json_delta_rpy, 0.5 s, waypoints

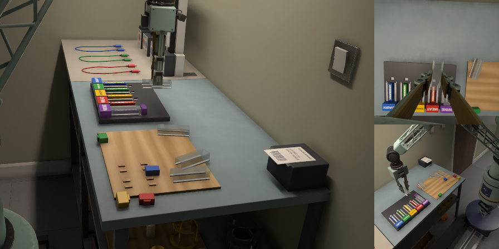R 883 -262 991, -2 -1 -100, -98 -21 2, 30. Base. Camera -480 -344 1438, 91 -2 -41, 1 -100 9

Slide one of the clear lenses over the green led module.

{"arm": {"position": {"x": 121.0, "y": 45.9, "z": -40.8}, "rotation": {"roll": 0.3, "pitch": -1.2, "yaw": 4.4}, "grip": 0.15}, "base": {"forward": -0.1, "left": 0.0, "turn_left": 0.0}}
